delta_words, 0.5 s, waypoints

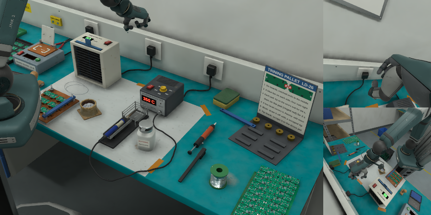R -98 685 1441, -11 93 34, 91 -4 40, 12, tips 17 27 106, 17 66 108, 7 44 74. Base. Camera 917, 0 60 80, 100 0 0

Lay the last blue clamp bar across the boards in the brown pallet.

R right 146 down 41 near 120 tipnear 14 ccw 3 tipright 12t500500500i500500500m500500499 B500500500
